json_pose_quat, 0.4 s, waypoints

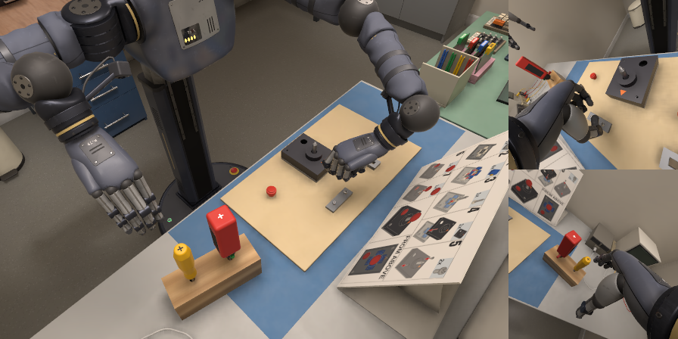R 419 -380 1111, 0 0 -100, 100 0 0, 96, tips 15 -12 123, 21 106 124, 4 106 125, -13 107 122, -28 104 102. L 566 39 925, -5 -7 -100, 62 78 -9, 11, tips 17 -28 106, 18 -64 108, 6 -43 74, -10 -40 66, -21 -39 59. Base. Camera 819 -462 1585, -48 42 -77, 70 71 -5
{"right": {"position": [0.419, -0.380, 1.111], "rotation": [0.000, -0.707, -0.707, 0.000], "gripper": 0.096, "thumb": [0.015, -0.012, 0.123], "index": [0.021, 0.106, 0.124], "middle": [0.004, 0.106, 0.125], "ring": [-0.013, 0.107, 0.122], "little": [-0.028, 0.104, 0.102]}, "left": {"position": [0.566, 0.039, 0.925], "rotation": [0.014, -0.331, -0.943, 0.042], "gripper": 0.011, "thumb": [0.017, -0.028, 0.106], "index": [0.018, -0.064, 0.108], "middle": [0.006, -0.043, 0.074], "ring": [-0.010, -0.040, 0.066], "little": [-0.021, -0.039, 0.059]}, "base": [0.000, 0.000, 0.000]}

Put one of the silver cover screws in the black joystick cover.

{"left": {"position": [0.584, 0.035, 0.902], "rotation": [0.015, -0.266, -0.962, 0.051], "gripper": 0.009, "thumb": [0.018, -0.030, 0.107], "ring": [-0.010, -0.040, 0.065]}}
